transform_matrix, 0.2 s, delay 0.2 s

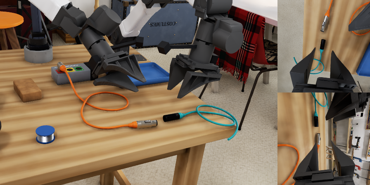R 460 197 93, 77 34 -54, 50 19 84, 43. L 517 280 92, 2 -20 -98, -100 -4 -2, 50. Camera 1212 -160 484, -81 39 -45, 39 92 9
right matrix: -0.388 0.502 0.773 0.460 0.921 0.193 0.338 0.197 0.020 0.843 -0.537 0.093; gripper: 0.043
left matrix: 0.031 -0.999 0.025 0.517 -0.980 -0.035 -0.196 0.280 0.196 -0.018 -0.980 0.092; gripper: 0.050

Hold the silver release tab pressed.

right matrix: -0.388 0.508 0.769 0.456 0.922 0.202 0.332 0.195 0.013 0.838 -0.546 0.099
